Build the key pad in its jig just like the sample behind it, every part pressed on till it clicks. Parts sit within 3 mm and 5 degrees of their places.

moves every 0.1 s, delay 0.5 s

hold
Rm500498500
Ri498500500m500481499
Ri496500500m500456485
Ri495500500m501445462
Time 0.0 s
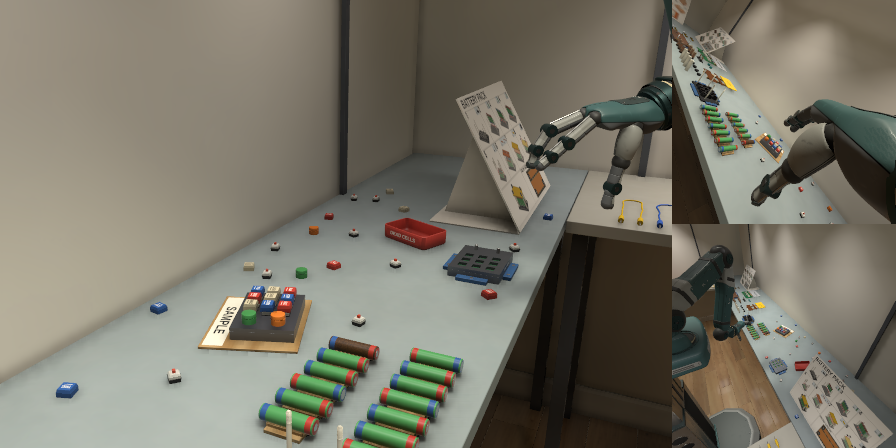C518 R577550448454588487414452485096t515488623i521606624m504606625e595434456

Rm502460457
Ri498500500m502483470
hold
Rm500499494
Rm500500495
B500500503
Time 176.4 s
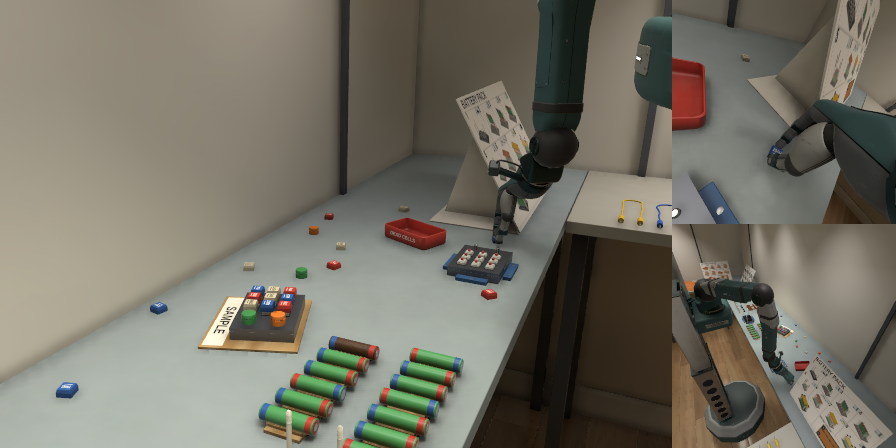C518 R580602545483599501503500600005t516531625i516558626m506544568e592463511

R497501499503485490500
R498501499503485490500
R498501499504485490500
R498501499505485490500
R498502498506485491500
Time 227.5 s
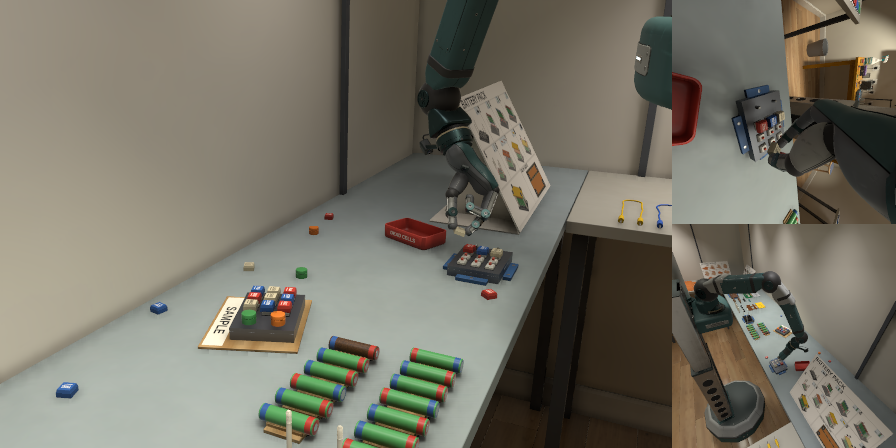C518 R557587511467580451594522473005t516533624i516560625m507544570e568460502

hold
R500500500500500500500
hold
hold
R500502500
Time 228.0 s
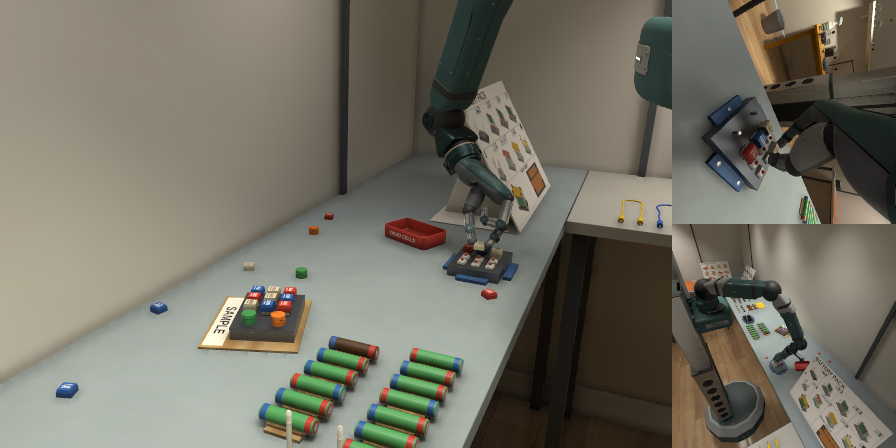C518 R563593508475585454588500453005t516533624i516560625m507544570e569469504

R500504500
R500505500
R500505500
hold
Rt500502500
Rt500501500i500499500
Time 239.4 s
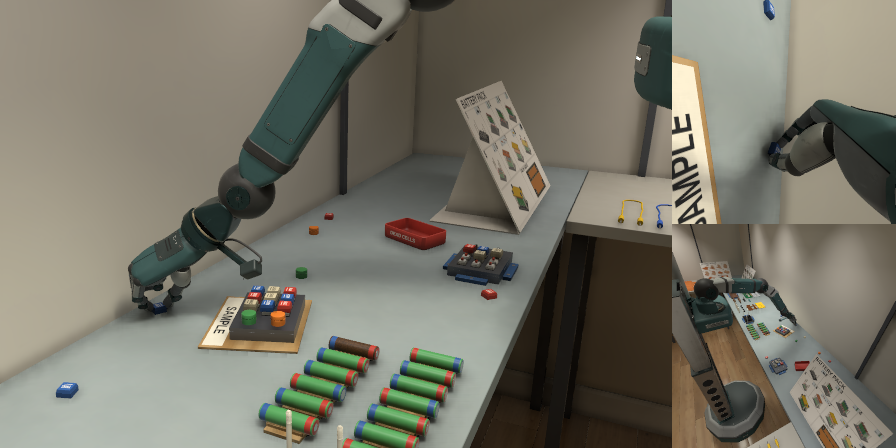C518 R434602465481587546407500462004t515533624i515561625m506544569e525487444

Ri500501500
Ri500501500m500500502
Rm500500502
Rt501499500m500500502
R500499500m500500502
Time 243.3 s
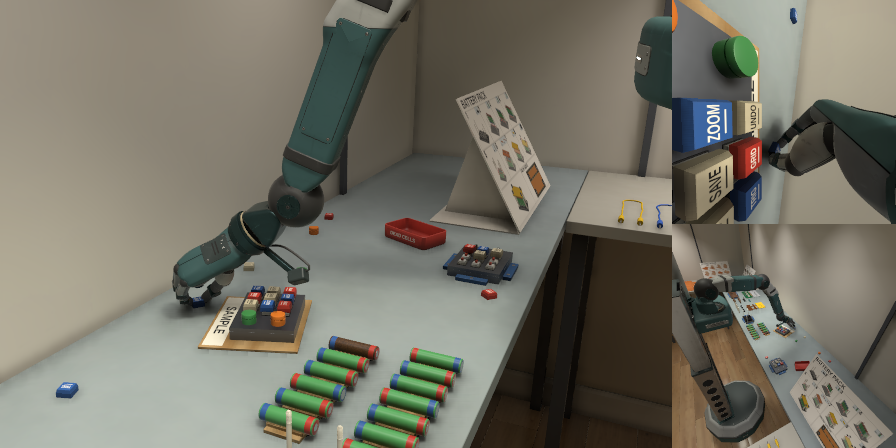C518 R448602470476582553409500459004t515533624i515560626m506544569e525479448

R499500502490511498500t501503499i500497499
R499500501494507499500t500501500i500499500
Rt500499500i500501500
Rt500497500i500503500
R500500500500500500500t500495500i499505500
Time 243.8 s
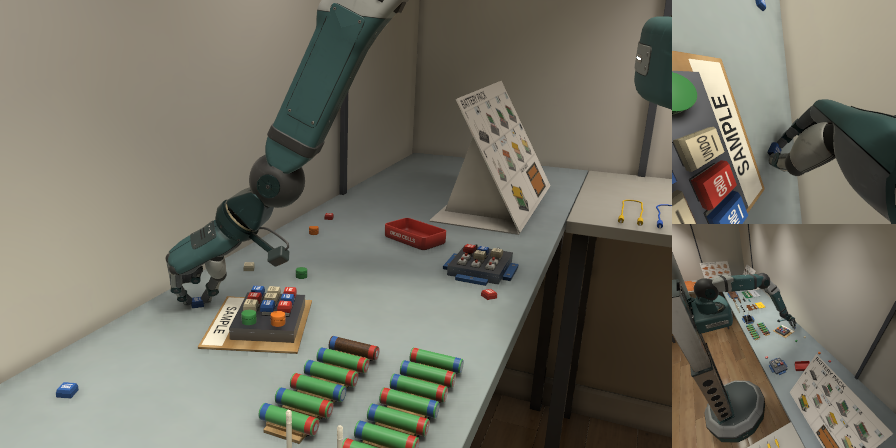C518 R448602470491592537402500478004t515533624i515560626m507544569e525478449

Rt501494500i500507500m500500502
Rt501497500m500499503
Ri500502500m500499504
Rm500500502
Rm500500502
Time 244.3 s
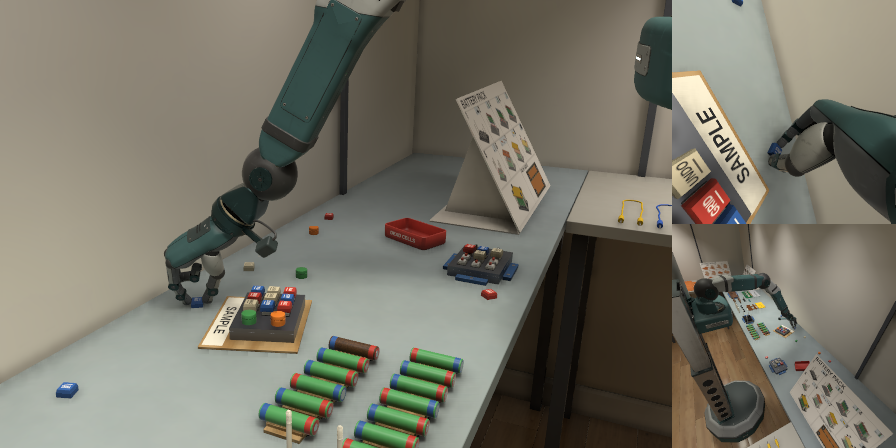C518 R448602470496595531401500487007t514531624i516562626m507544569e525478449

Ri500499500m500501502
R500499500
hold
hold
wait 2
R501500500t500505500i500494500
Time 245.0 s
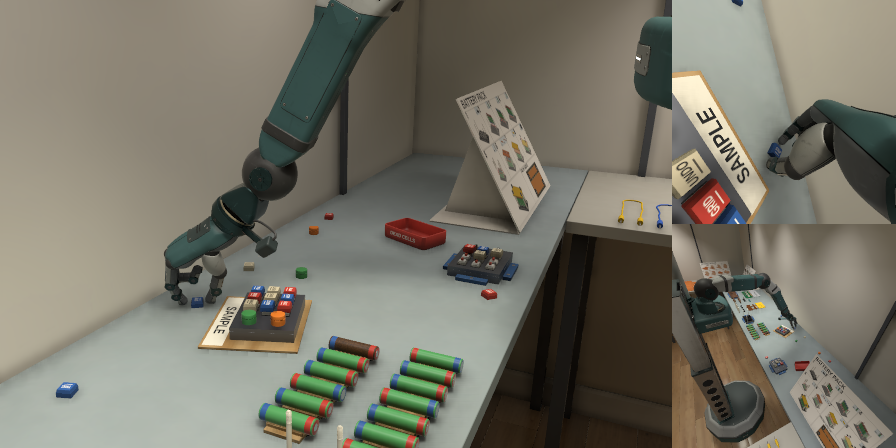C518 R448602470496595531401500487014t515527624i515567626m507544574e525478449

hold
Rt500505500i500493500
Rt500504500
Rt500500499
Rt500502499i501496498m500500499
Rm500500497
R500502501t500504499
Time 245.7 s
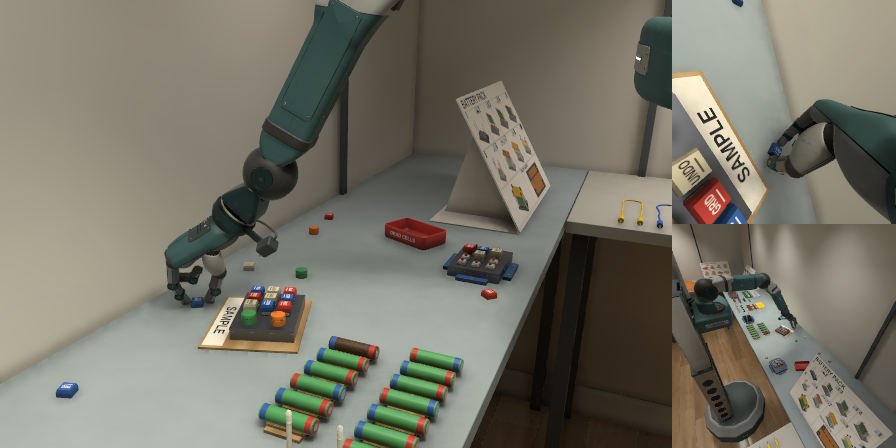C518 R448602470496595531401500487007t515531624i515562626m507544574e525478449

R500501501t500504500i500497500
R501491500m500500499
R502479500m500500499
R511468504500501499500
R524463509500502498500
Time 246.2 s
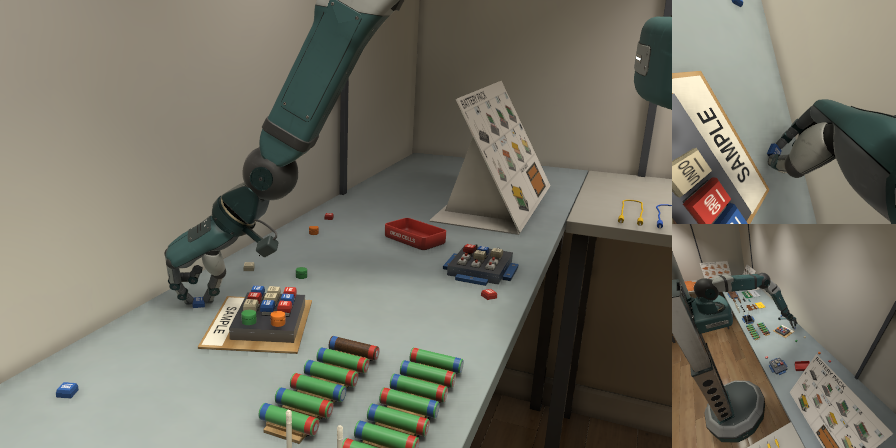C518 R448602470496595531401500487006t515531624i516559625m507544572e525478449

R540468515500504498500
R552478520500505497500
R559488523501506497500
R561494524501506496500
R562498525500507496500
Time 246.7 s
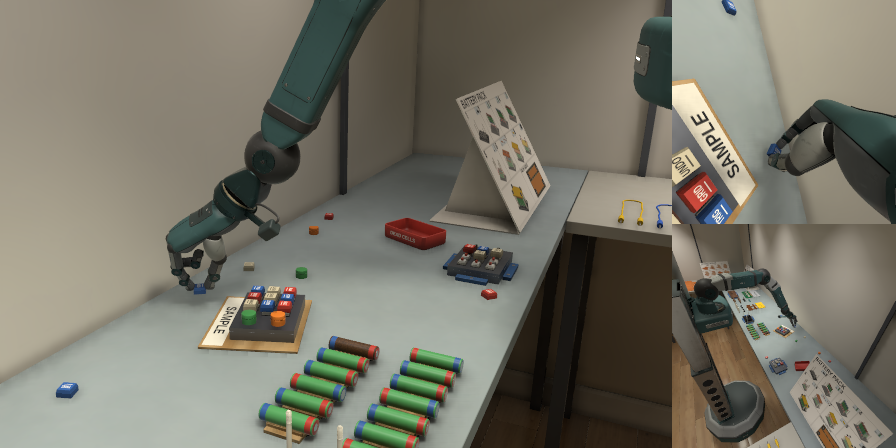C518 R451592471497595531401501488005t515532625i516559626m507544571e526463451

R562500525500508496500
R562501525500508496500
R560500525500509496500
R560500525499510496500
R559500525499510496500
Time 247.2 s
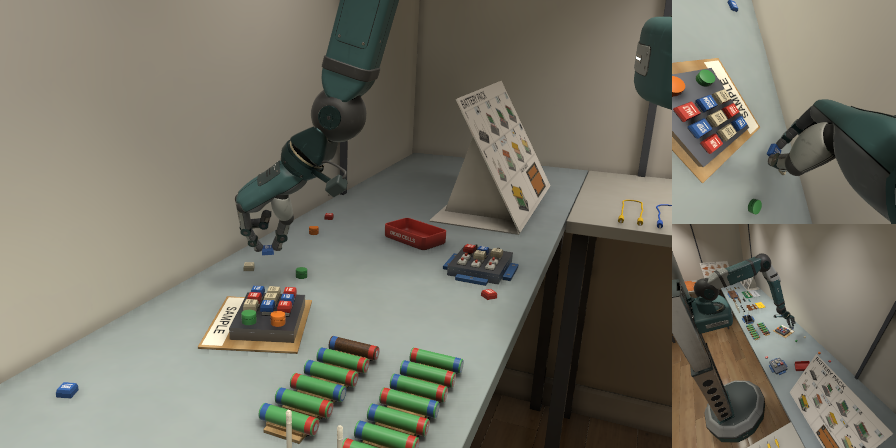C518 R480583482504595531400505497005t515532625i516559626m507544571e534447460

R559501524500511496500
R559501524500512496500
R557500524499512497500
R555501523499513497500
R550504521499512498500
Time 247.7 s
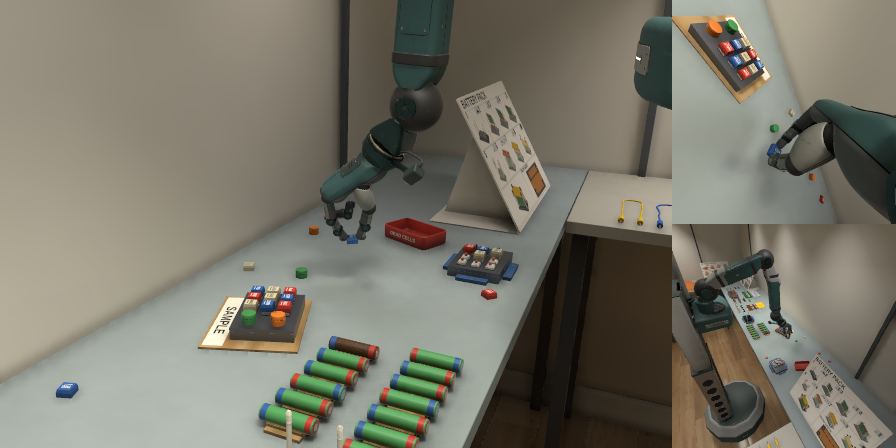C518 R513583493515595529402511514005t515532625i516559626m507544571e543441473

R544509519500511498500
R535514515500509498500
R525518511500506499500
R514518506500503499500
R506515503
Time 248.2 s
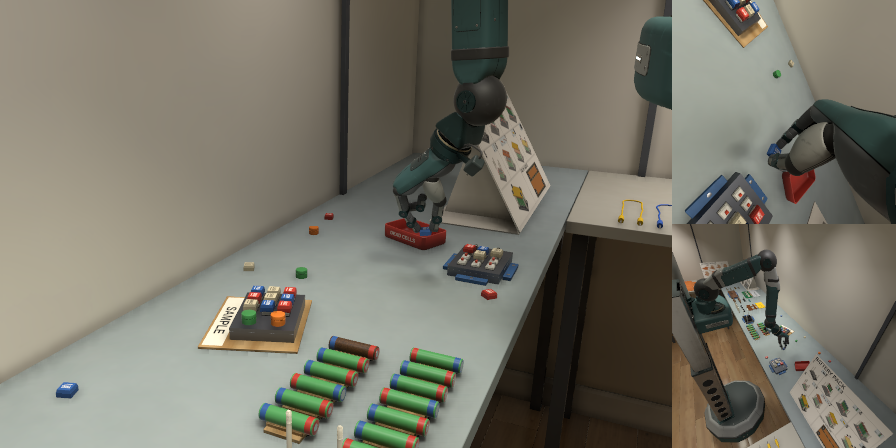C518 R543584504526594523408517535005t515532625i516559626m507544571e557441488

R502508501
hold
hold
hold
R499500500501499501500
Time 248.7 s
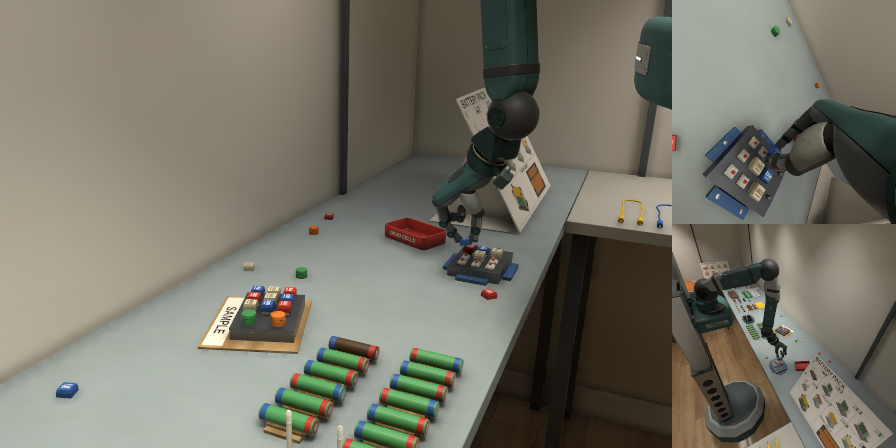C518 R556592510530593519413519546005t515532625i516559626m507544571e563449496

R499501500
R500502500
R500502500
R500502500
hold
R500500500500500500500t501503499i500498499
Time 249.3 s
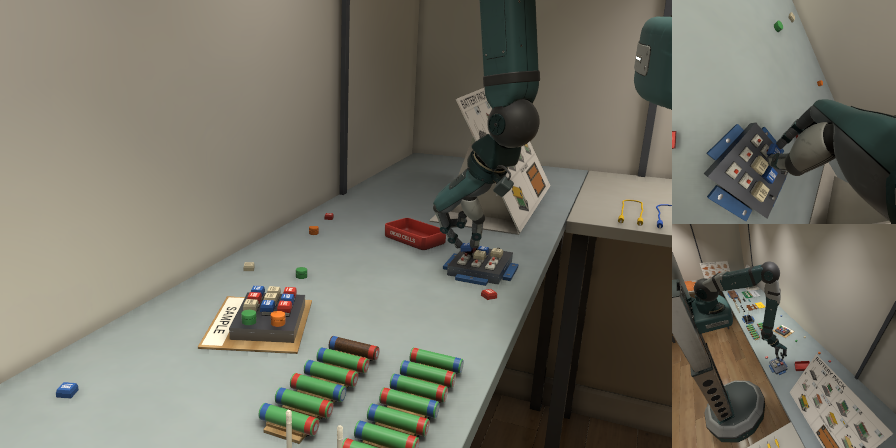C518 R556593510530593520413518545005t515532625i516559626m507544571e563450496

R500500500t500501500i500499500
Rt500499500i500501500
Rt500496500i500503500
Rt500495500i500505500
Rt500495500i499506500m500500502
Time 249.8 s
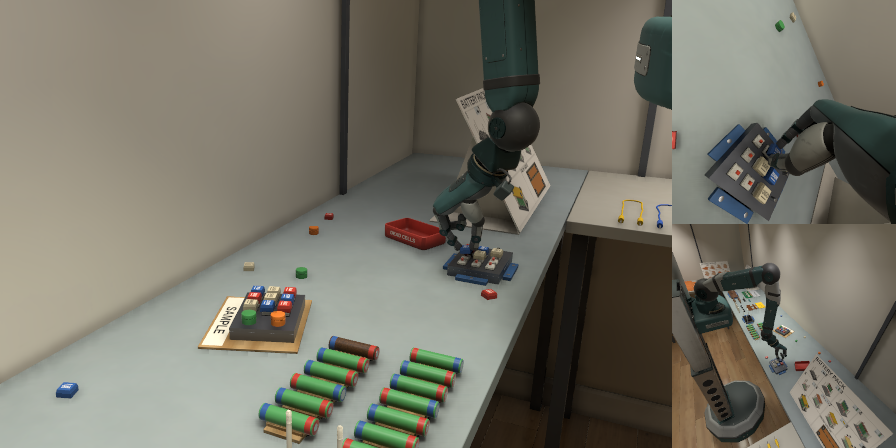C518 R556594510530593520413518545005t515532625i516559626m507544571e562451497

Rt500499500
hold
Ri500500499m499500502
hold
hold
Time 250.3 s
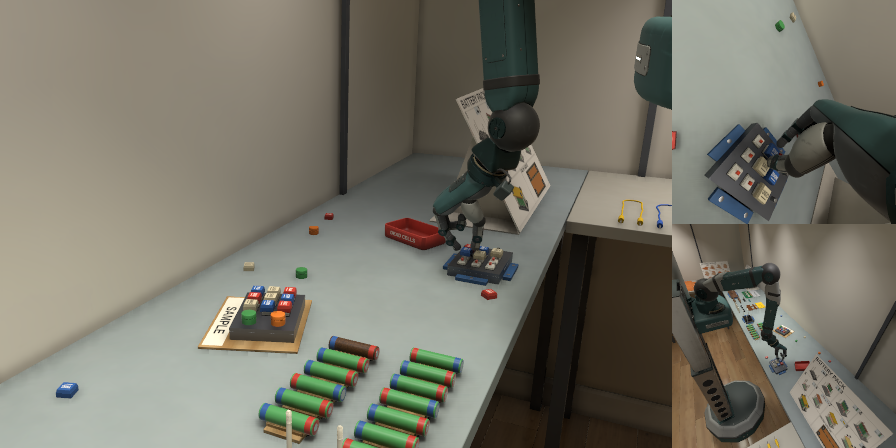C518 R556594510530593520413518545011t515528625i516563626m507544571e562451497

hold
R500499500
hold
R500498500501501501500
R500495501502505505500
R500492502503510509500
R499494504504515514500
R499497505505518518500
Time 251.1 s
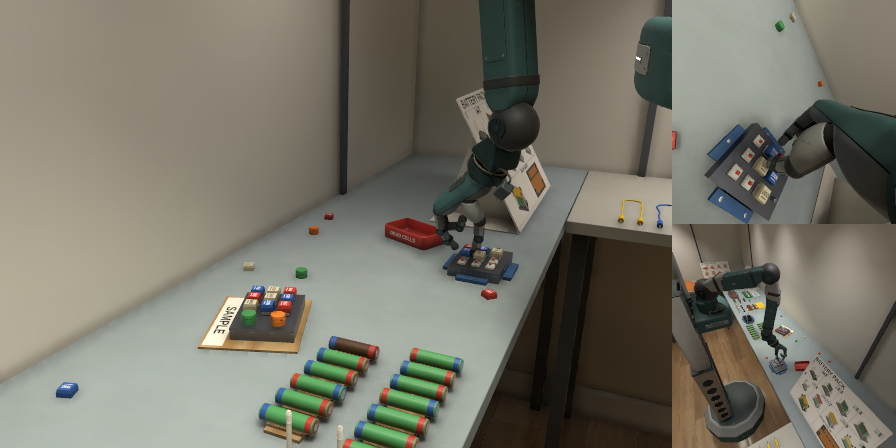C518 R556594510530593520413518545012t515527625i515565625m506544574e562451497

R499500505505517519500
R499502504504515517500
R499502503503509511500
hold
hold
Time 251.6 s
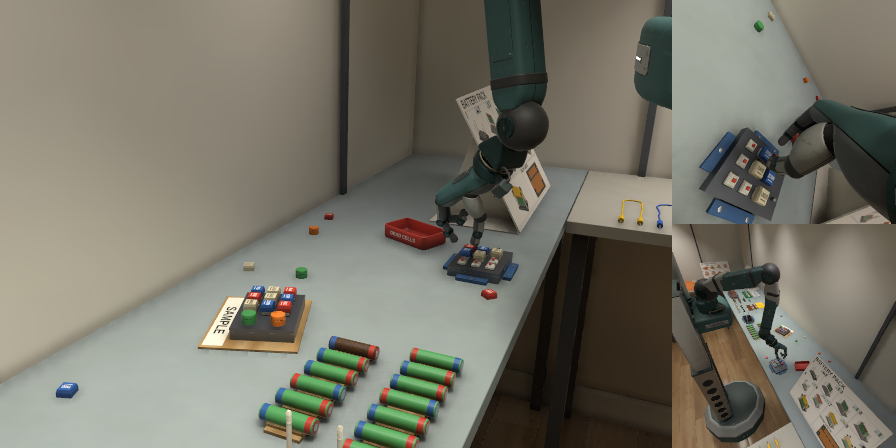C518 R555591511515597521423498563012t515527625i515565625m506544574e564453498

hold
R500502500
R500505500
R500506500
R500508500
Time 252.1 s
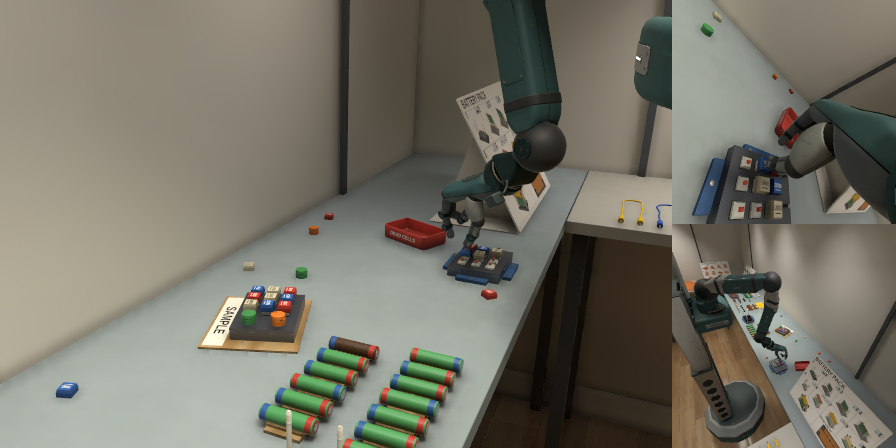C518 R554592513502597524434483573012t515527625i515565625m506544574e564459500

R500510501
R499512501t501498500
R499513501t501496500
R498514502t502495501
R498514503t502493502
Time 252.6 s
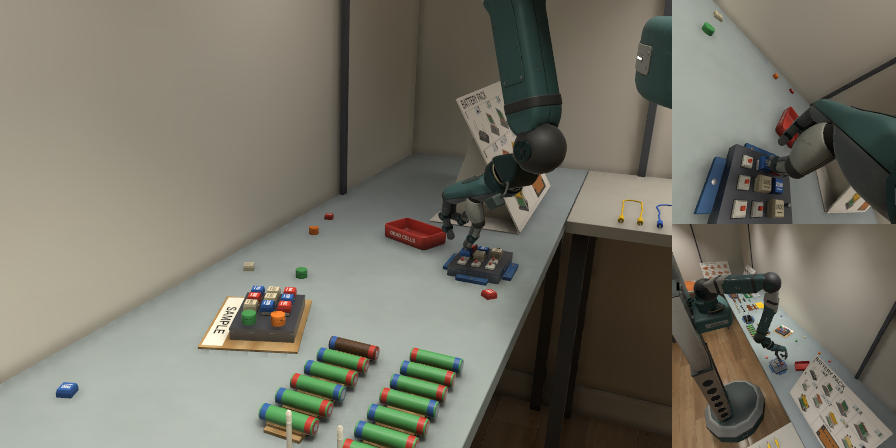C518 R555593512502597524434483573011t514529624i515565625m506544574e564460500

R498511503t503492503
R498503503t503491504
R498495502t503491504
R499495500t502492503
R499498499
Rt499503499
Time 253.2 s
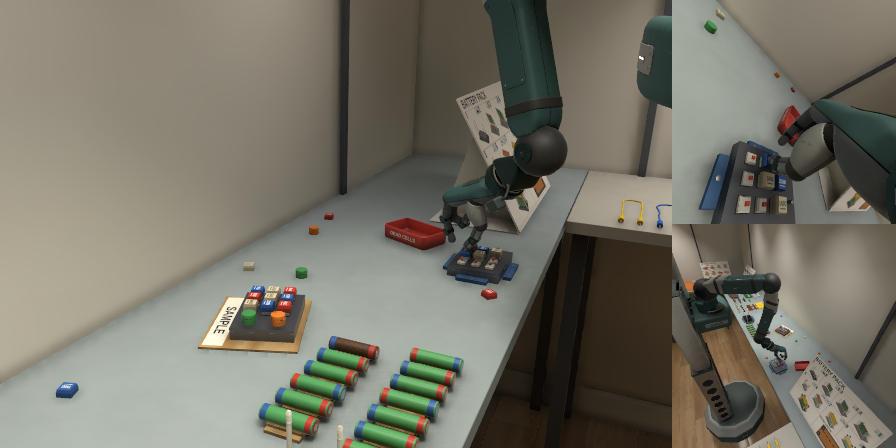C518 R555594512502597524434484573008t514532622i515565625m506544574e564461500

hold
Rt499504499
Rt499502499
R497494500500499500500t499497499i500505500
R492485500500497499500
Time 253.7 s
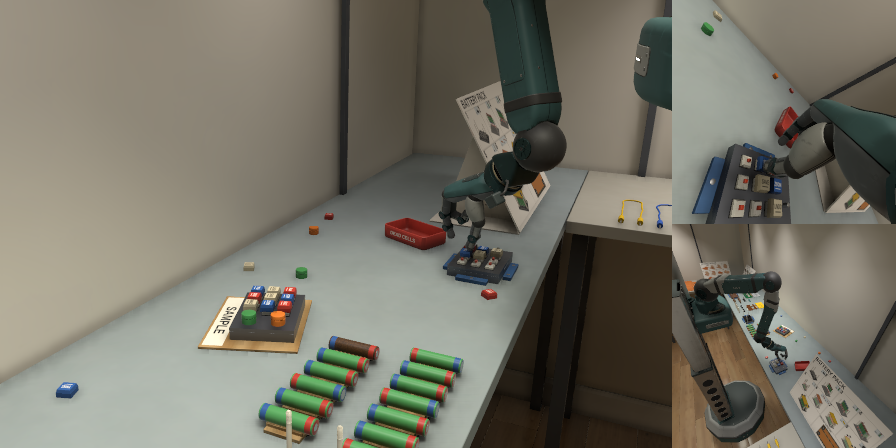C518 R555592513502597524434483573018t517522626i515565625m506544574e564459500

R481481498500493498500t500497500
R465484497501489497500
R450489496501485497500
R442495495502483496500
R440499494502483495500
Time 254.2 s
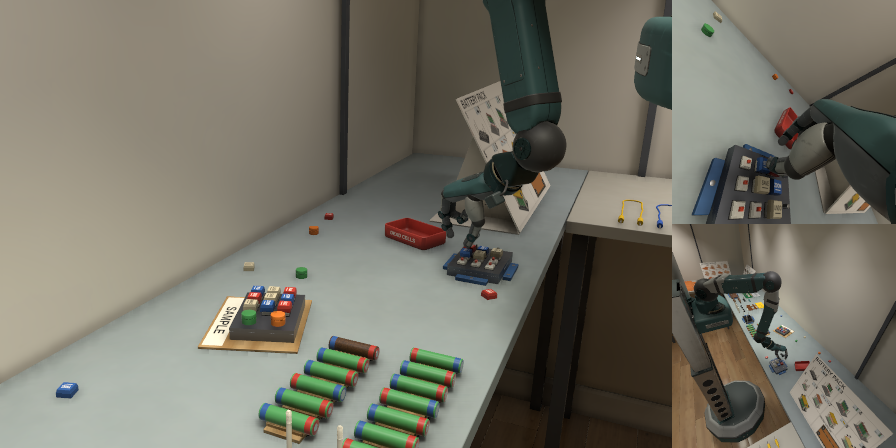C518 R553590513502597524433483572016t515525624i515568625m506544574e563456499

R439500494502483495500
R439500494503483495500
R438500493504484496500
R438500493503485496500
R437500493503485495500
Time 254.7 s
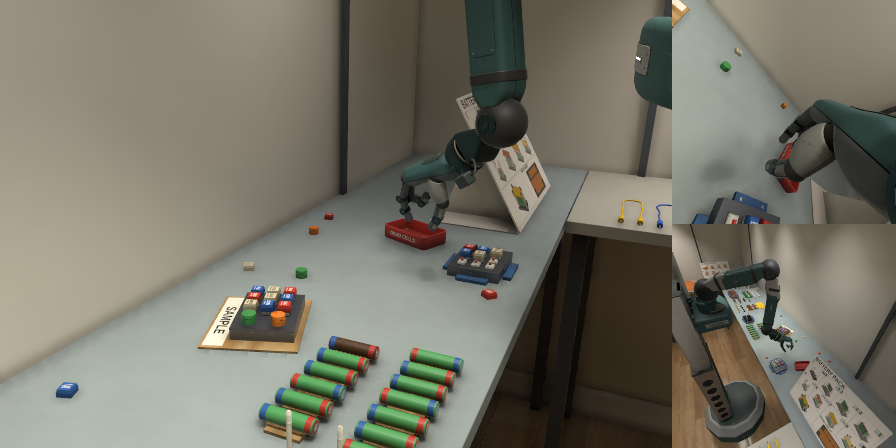C518 R531584512502596527416486553019t515523624i515570625m506544574e552448487

R437501493504485496500
R437504493504486496500
R441510493503488497500
R448518493503490498500
R461525495502493499500
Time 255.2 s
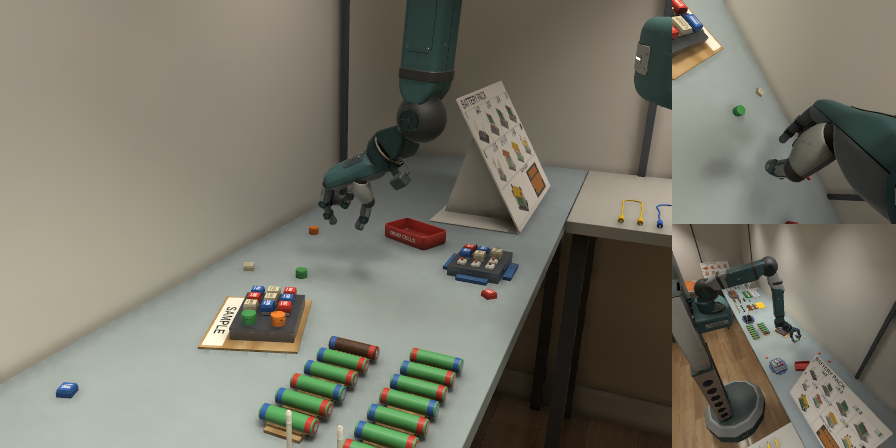C518 R498584510502594533403493525019t515523624i515570625m506544574e541450475

R477531497501496499500
R489530498501498500500
R497524498
R500515499
R500506499
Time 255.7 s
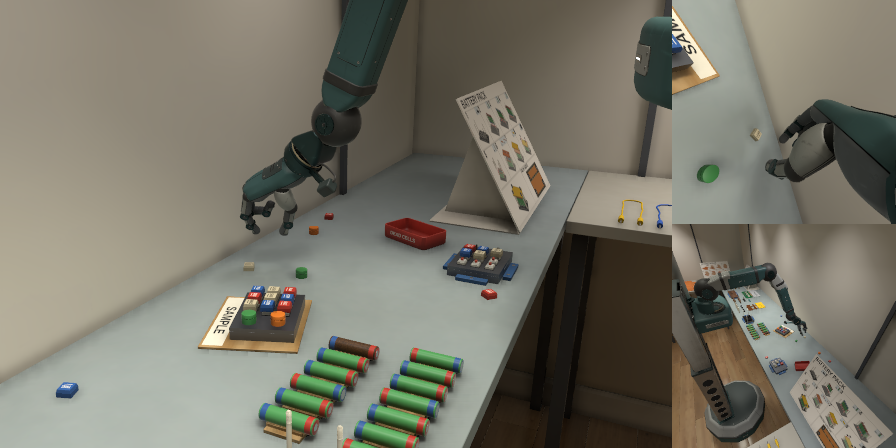C518 R466591507500592539400500502019t515523624i515570625m506544574e533465468

R500502499500500500500
R500500500
hold
Rt500503500i500499500
R500500499t500505500i500497500m500499498
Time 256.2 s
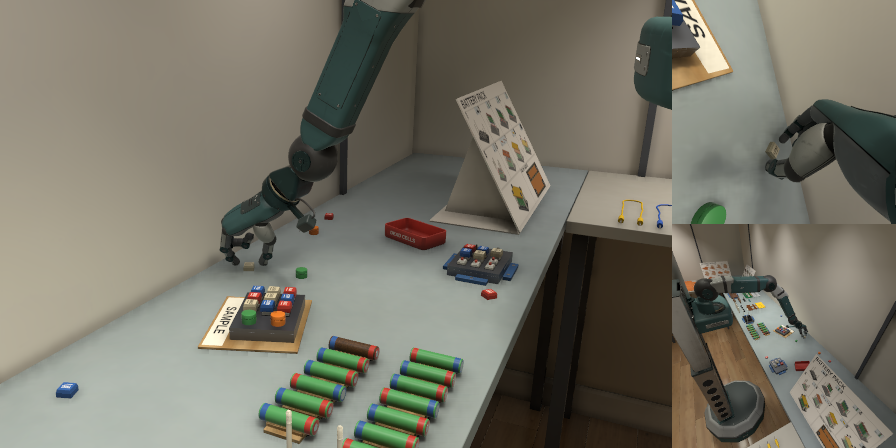C518 R463602507500592540400500500019t515523624i515570625m506544574e532477468

Rt500510500i500491500m500499500
Rt500510500i500490500
Rt500502500i500499500m500500501
Rt500504499i500497499m500501498
Rt500504499i500497499m500500497
Rm500500497
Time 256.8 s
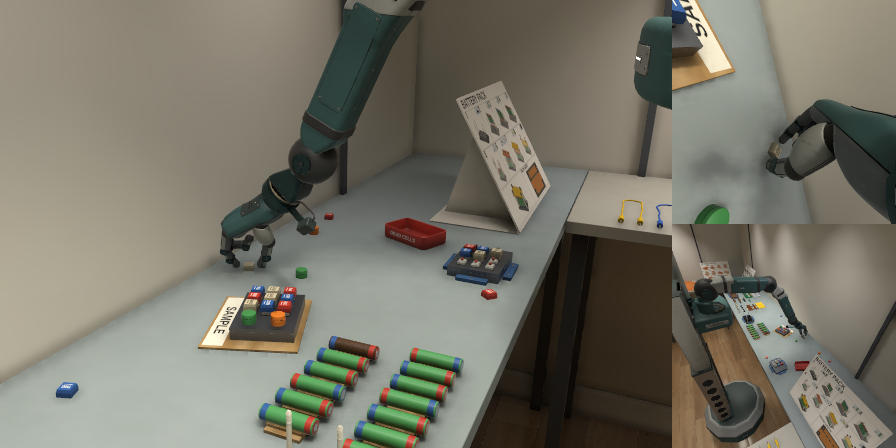C518 R463602506500592540400500500012t515528624i515567625m506543573e532477468

R500500500498503500500m500500497
R500500501493508500500m500500497
R499500502489512501500
R499500503488514501500
R500500502488514502500
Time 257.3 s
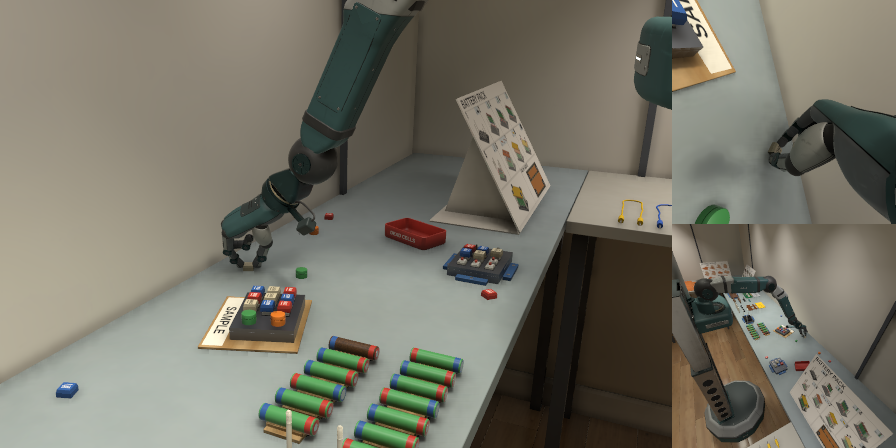C518 R463602506500592540400500500004t515534624i515562625m506544571e532477468

R500500502489515502500
R500500502489514503500
R501500503490515503500
R501500503490515504500
R501500502491515504500
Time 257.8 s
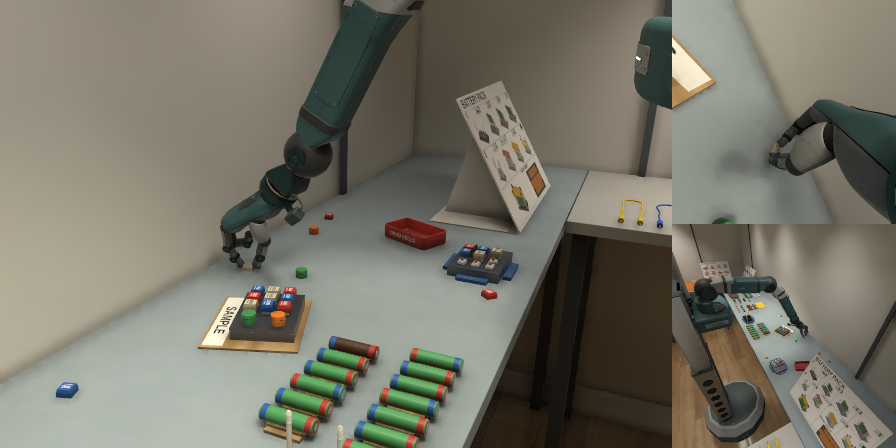C518 R463602507504597522402500521004t515534624i515562625m506544569e533477469

R501500502491515505500
R501500502491515505500
R501501502491515506500
R501501501492515507500
R502500501492514507500
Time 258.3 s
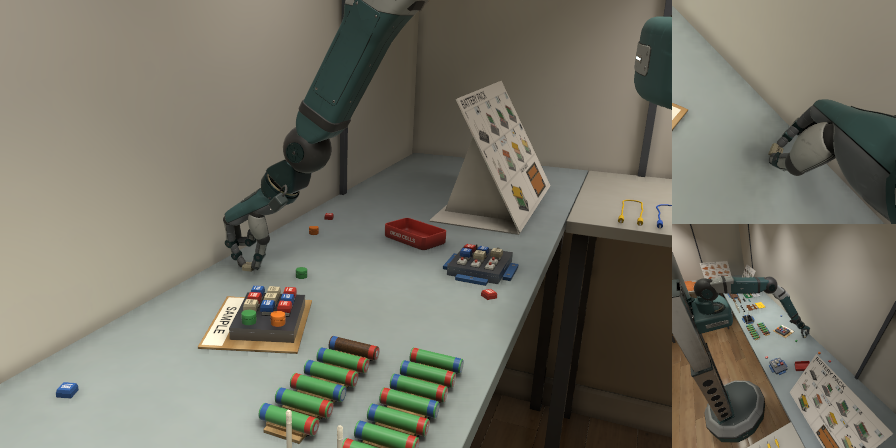C518 R463602507501600502412500547004t515534624i515562625m506544569e534478470

R502501501492514507500
R502501502492514508500
R503501501493514509500
R503501501493514510500
R502501501493513511500
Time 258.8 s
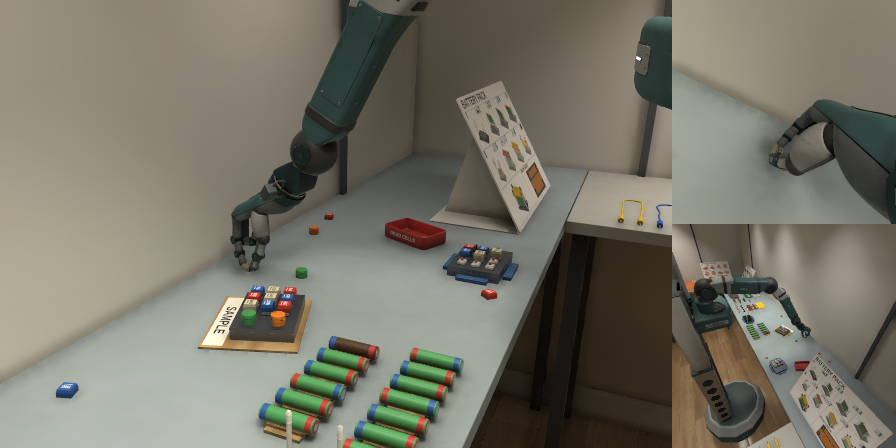C518 R463602507488598487428500569004t515534624i515562625m506544569e535478471

R502502500493513511500
R503502500494512512500
R503502500494511512500
R503502500494511513500
R503502500495510514500
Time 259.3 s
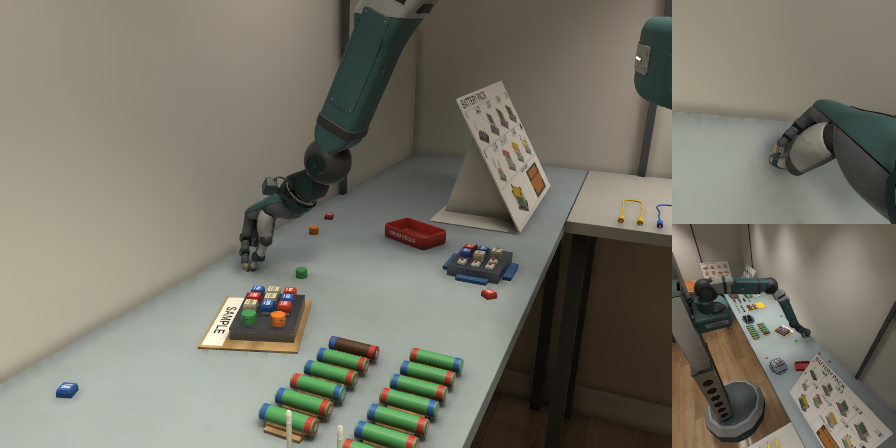C518 R463602507464591480450500587004t515534624i515562625m506544569e535478472

R503502500495510515500
R502502500496507512500t501501500i500499500
Rt499500500i500499500
Rt500498500i500502500
R500500500500500500500t500496500i500504500
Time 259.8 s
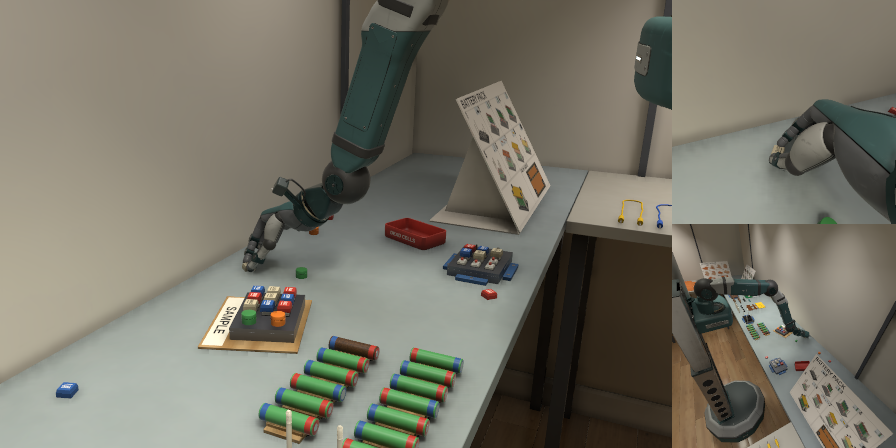C518 R464602507442579480468500595004t515534624i515562625m506544569e536482473

Rt500489500i500510500m500500501
Rm500500502
Ri500505500
Rm500500502
Rm500500502
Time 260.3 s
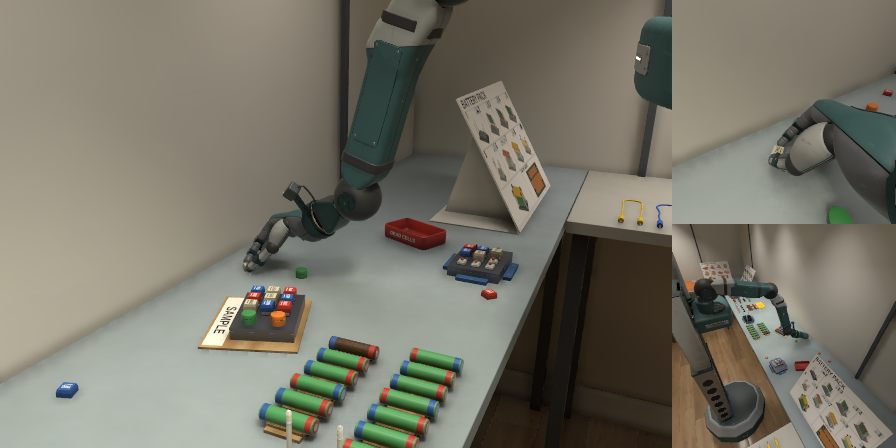C518 R464602507432571482474500597007t515532624i516563625m506544569e536485473

Rm500500502
R499499500502496494500m500500502
R497497500506490484500m500500502
R495496500509484478500
R495496500510480477500
R496498500511478478500
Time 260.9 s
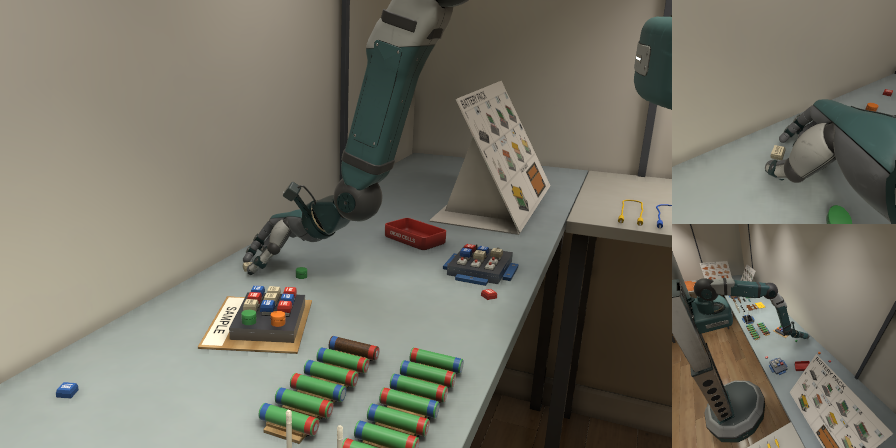C518 R464602507432571482474500597020t515522624i516572625m506543572e536485473

R496498499512476481500
R496498499513475483500
R497498498514474485500
R497499498515474488500
R497500497516474490500
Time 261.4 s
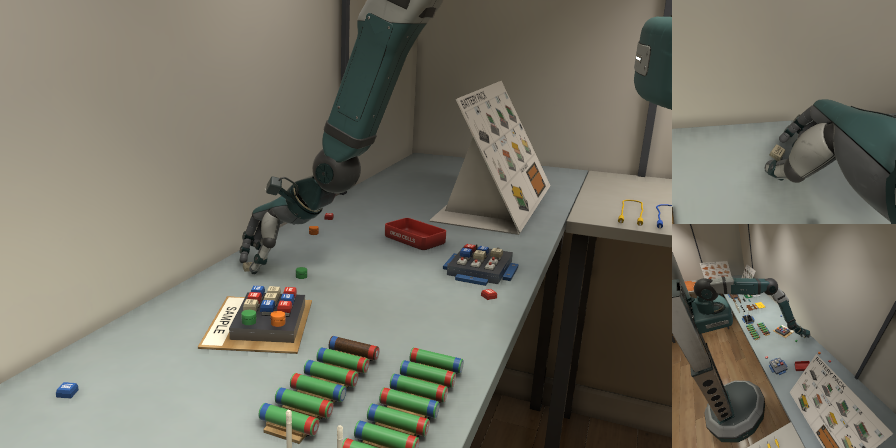C518 R463602507472594481443500582021t515522624i516572625m506543574e535478472

R499500496516474491500
R499500496517474493500
R499500497519474494500
R500501496520474496500
R501502496521476498500
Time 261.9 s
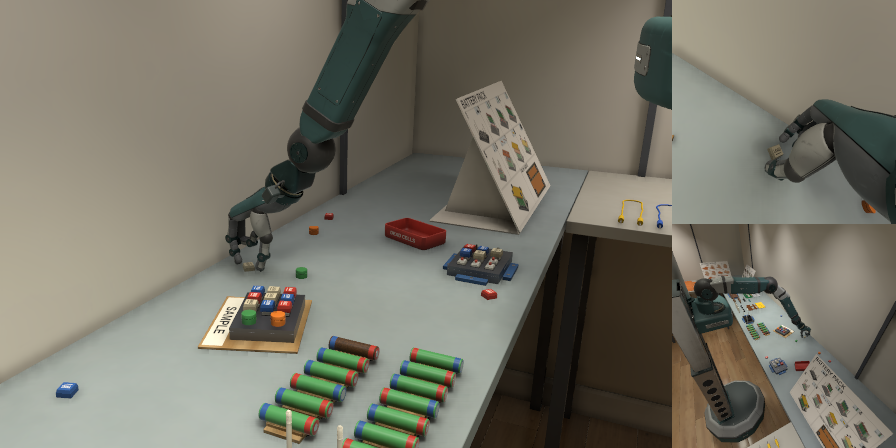C518 R463602507500600500413500550021t515522624i516572625m506543574e534478470

R502502496522477500500
R502501497518482500500
R501501498
R500500500502498500500
R500500500
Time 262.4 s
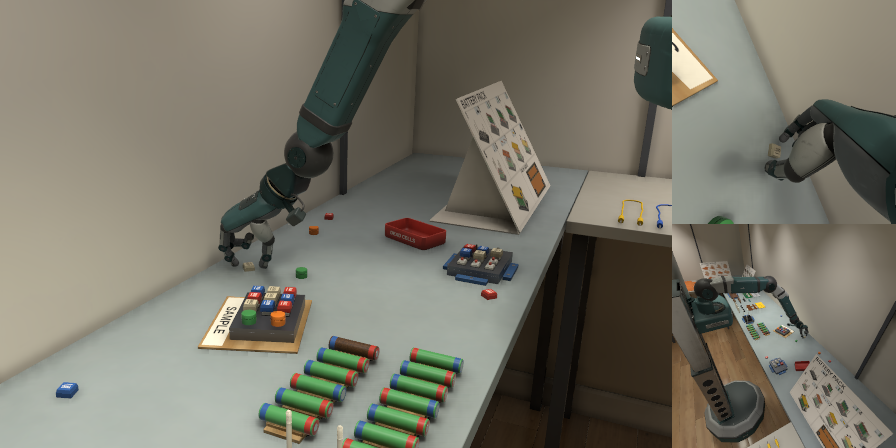C518 R463602507501593536400499504021t515522624i516572625m506543574e533477468

hold
R501501499505496501500
R502502498516488503500
R502502498518487504500
hold
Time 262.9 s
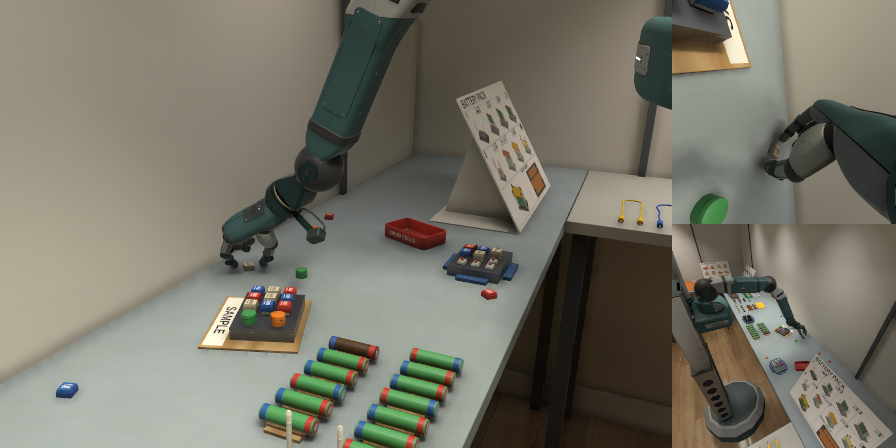C518 R463602506494586551401500488021t515522624i516572625m506543574e532478467

hold
R500500500
R500500500500500500500
R500500500501499500500t500502500i500499500
R500500500503498501500t500504500i500497500m500500498
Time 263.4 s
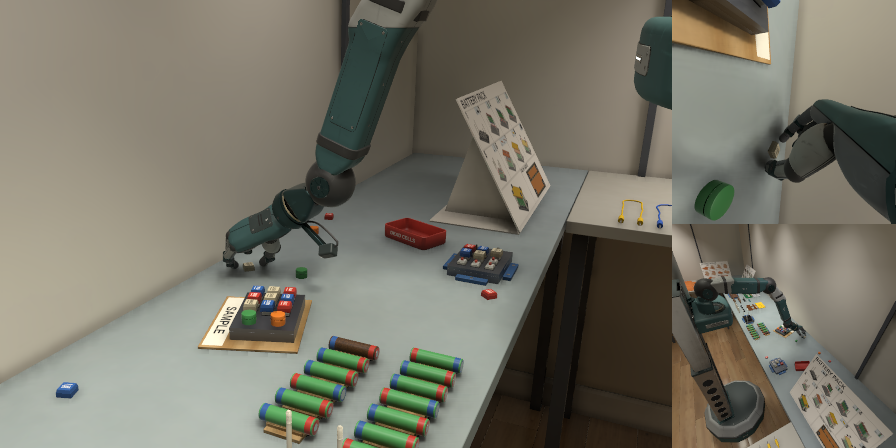C518 R463602506483575564403500474021t515522624i516572625m506543574e532480466

Rt500510500i500491500m500500501
Rt500511500i500489500
Rt500505500i500494500
Rt500503499i500497499m500500499
Rt500504499i500497499m500500497
hold
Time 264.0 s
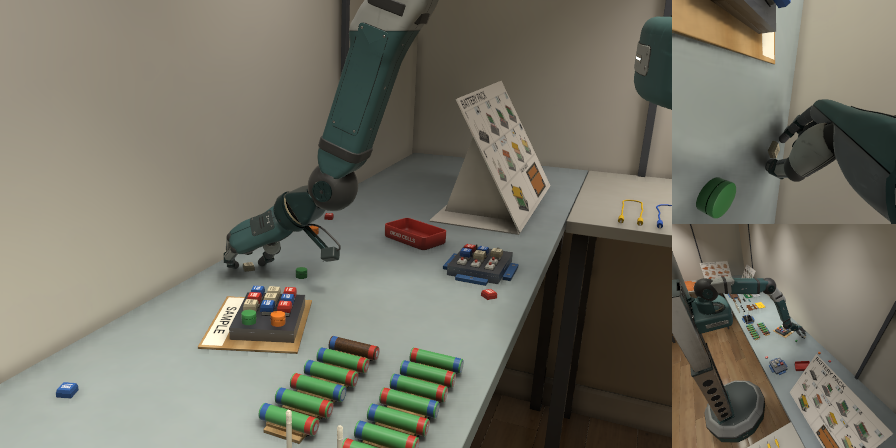C518 R463602506481573566404500473014t515526624i516568625m506543573e532481466

R500500500497502499500m500500497
R499500501490506498500m500500497
R498499502485510497500
R498499503484512497500m500500498
R499499503484513497500
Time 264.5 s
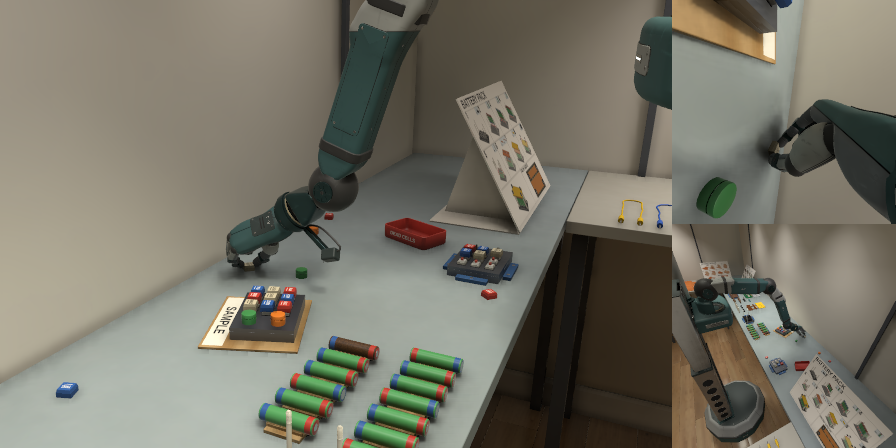C518 R463602506482573566404500473004t515533624i516561625m506543572e532481466

R499499502485514498500
R499500502488511499500t500501500i500499500
R499500501t501500500i500499500m500500501
Rt500498500i500502500
R500500500500500500500t500496500i500504500
